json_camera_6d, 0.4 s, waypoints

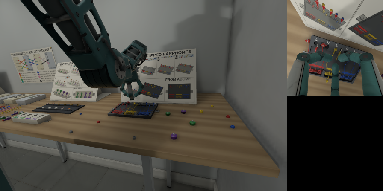R -55 12 665, 14 90 41, 87 9 -49, 19, tips 0 -17 137, 15 9 137, -16 9 137. Base. Camera 255, -10 -95 -30
{"arm": {"position": [-0.055, 0.012, 0.665], "rotation": [0.481, -0.425, 0.767, 0.866, 0.094, -0.491], "gripper": 0.019, "thumb": [0.000, -0.017, 0.137], "index": [0.015, 0.009, 0.137], "middle": [-0.016, 0.009, 0.137]}, "base": [0.000, 0.000, 0.000]}

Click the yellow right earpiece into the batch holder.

{"arm": {"position": [-0.061, 0.011, 0.644], "rotation": [-0.193, -0.606, 0.771, 0.959, -0.281, 0.019], "gripper": 0.019, "thumb": [0.000, -0.017, 0.137], "index": [0.015, 0.009, 0.137], "middle": [-0.016, 0.009, 0.137]}, "base": [0.000, 0.000, 0.000]}
